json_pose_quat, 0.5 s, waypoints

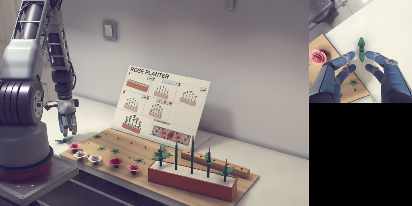R 664 278 52, 0 0 -100, 48 88 0, 24, tips 19 -20 147, 18 20 147, -18 20 146, -18 -20 146. Base. Camera -416 -927 802, 76 53 -37, 57 -82 0
{"arm": {"position": [0.664, 0.278, 0.052], "rotation": [0.000, 0.250, 0.968, -0.001], "gripper": 0.024, "thumb": [0.019, -0.020, 0.147], "index": [0.018, 0.020, 0.147], "middle": [-0.018, 0.020, 0.146], "ring": [-0.018, -0.020, 0.146]}, "base": [0.000, 0.000, 0.000]}

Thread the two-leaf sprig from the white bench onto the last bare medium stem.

{"arm": {"position": [0.667, 0.282, 0.017], "rotation": [0.001, 0.240, 0.971, -0.001]}}
